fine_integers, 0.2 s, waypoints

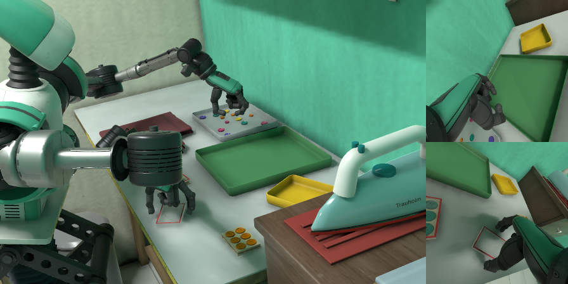R 335 -9 825, 0 0 -100, 98 -19 0, 81, tips 15 -1 124, 24 95 125, 6 95 125, -10 41 66, -22 39 59. L 530 281 928, -1 1 -100, -95 32 1, 13, tips 17 -28 107, 17 -67 108, 6 -43 74, -10 -40 66, -21 -39 60. Base. Camera 421 -1155 1505, 3 91 -41, 99 -9 -11
33518,-854,82515,24202,20008,-6,8067,1499,-101,12433,2382,9462,12515,596,9470,12531,-984,4053,6599,-2151,3900,5945,52968,28119,92764,18268,-25526,-183,1254,1744,-2753,10661,1727,-6668,10767,579,-4346,7391,-983,-4043,6595,-2122,-3911,5952,0,0,0

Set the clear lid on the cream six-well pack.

33482,-869,80838,24056,20187,42,8014,1529,68,12435,2370,9328,12507,594,9491,12531,-985,4055,6606,-2119,3892,5776,52955,28116,92767,18348,-25583,-199,1259,1744,-2753,10661,1701,-6660,10766,569,-4355,7411,-986,-4055,6646,-2101,-3959,5893,-3,-84,-4
